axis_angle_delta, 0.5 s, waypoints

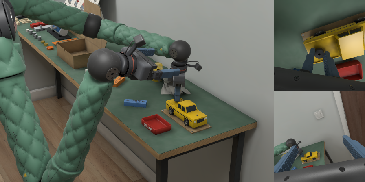R 536 -464 442, 92 33 -20, 29 -93 -21, 110. L 792 -10 77, -2 1 -100, -34 -94 0, 22. Base. Camera 71 -1605 935, 29 85 -43, 95 -32 0

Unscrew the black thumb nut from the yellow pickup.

right position: 0.1 0.0 -0.1; rotation: -0.67 0.74 -0.04 0.1
left position: 0.0 0.1 0.0; rotation: 0.04 -0.01 1.00 7.7; gripper: 1.2
base: 0.0 0.0 0.0
